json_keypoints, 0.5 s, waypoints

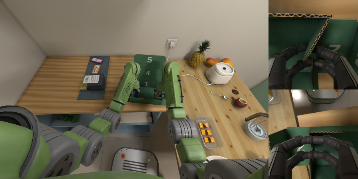R 511 -125 65, -10 -1 -99, -4 100 -1, 0, tips 19 -5 129, 18 5 129, -18 5 129, -18 -5 128. L 547 83 22, 0 0 -100, -4 100 0, 0, tips 18 -5 137, 18 -19 142, -18 -7 136, -18 8 136. Base. Head 8 56. Camera 103 11 728, 56 8 -83, 14 -99 0
{"right": {"points": [523.8, -123.9, 184.3, 511.7, -135.3, 65.0, 511.0, -115.3, 64.9], "thumb": [19.0, -5.0, 128.8], "index": [18.4, 4.9, 128.8], "middle": [-18.4, 5.2, 128.7], "ring": [-18.4, -5.2, 128.4]}, "left": {"points": [547.1, 83.7, 142.2, 547.0, 93.4, 22.2, 547.7, 73.5, 22.2], "thumb": [18.4, -5.2, 137.2], "index": [18.4, -19.4, 141.7], "middle": [-18.4, -6.9, 136.0], "ring": [-18.4, 7.6, 136.3]}, "base": [0.0, 0.0, 0.000], "head": [0.139, 0.974]}

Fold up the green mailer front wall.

{"right": {"points": [525.2, -124.0, 185.6, 512.6, -135.3, 66.3, 511.9, -115.3, 66.2], "thumb": [18.9, 7.6, 120.5], "index": [18.4, -15.1, 114.7], "middle": [-18.4, -14.4, 115.3], "ring": [-18.4, 13.9, 115.2]}, "left": {"points": [548.0, 82.0, 141.4, 547.4, 91.8, 21.3, 548.2, 71.8, 21.4], "thumb": [18.7, -22.7, 121.7], "index": [18.4, -2.1, 134.8], "middle": [-18.4, 3.7, 129.9], "ring": [-18.4, -3.3, 130.3]}}
